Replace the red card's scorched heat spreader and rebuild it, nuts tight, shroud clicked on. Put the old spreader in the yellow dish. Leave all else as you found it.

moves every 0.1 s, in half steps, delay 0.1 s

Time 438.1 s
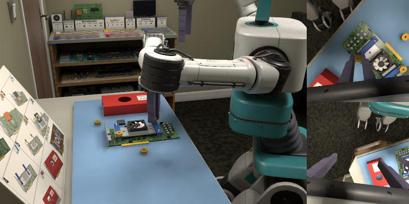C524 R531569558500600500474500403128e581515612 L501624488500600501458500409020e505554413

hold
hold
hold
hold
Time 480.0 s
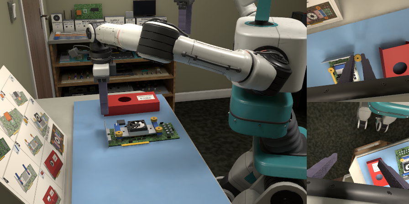C524 R531569558500600500474500403128e581515612 L461616488500600500468500595020e504541425

L526500484499396498500
L525500482499398498500
L524500484499404498500
L523500487500412500500e515478488
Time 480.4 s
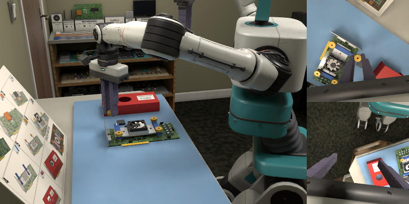C524 R531569558500600500474500403128e581515612 L466616484500600500410500544020e507537421

L517510489500434500500
L510518492499456498500
L505514496499478498500
hold
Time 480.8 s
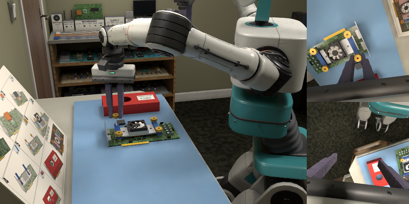C524 R531569558500600500474500403128e581515612 L470619482501600500400501501020e508536420

hold
L499510498500500500500
L499518498
L499520498
